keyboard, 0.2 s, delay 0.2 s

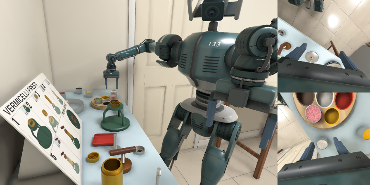R -184 333 1134, 0 100 0, -99 0 -11, 64. L 242 202 347, 0 100 0, 67 0 -74, 110. Base. Camera 417, 1 31 95, 100 -4 0

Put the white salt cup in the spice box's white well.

R> d1 f5 w2
